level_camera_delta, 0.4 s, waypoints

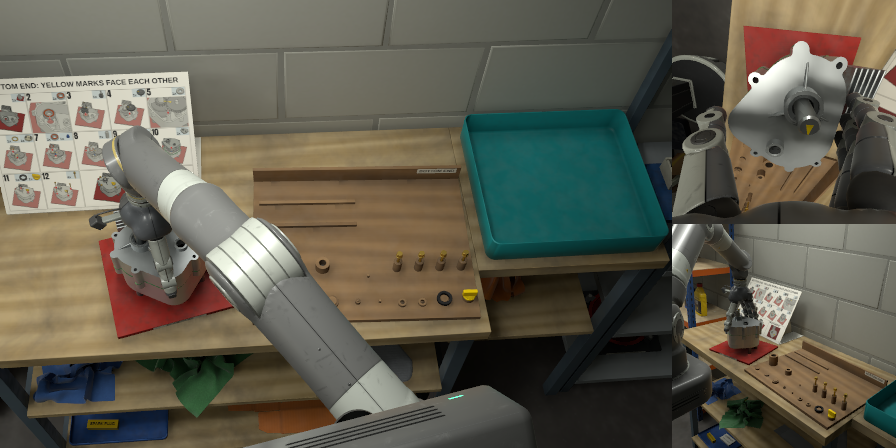R -285 1286 770, -1 100 -1, -35 1 94, 152, tips 0 -92 176, 30 90 178, 0 90 178, -30 89 178. Base. Camera 1441, 4 84 54, 100 -4 0

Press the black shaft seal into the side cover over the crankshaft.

R500430500500500500500t500500500i500500500m500500500r500500500 B500500500
